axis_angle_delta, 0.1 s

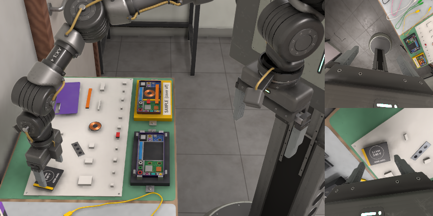R 607 -373 46, -1 0 -100, -84 -55 1, 85. L 369 121 445, 0 0 -100, 0 -100 0, 110. Base. Camera 840 398 957, -48 -57 -67, -77 63 1

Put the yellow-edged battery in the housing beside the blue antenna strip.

right position: 0.6 -0.2 -0.2; rotation: 0.12 -0.19 0.97 2.2
left position: -0.1 0.0 0.0
base: 0.0 0.0 0.0
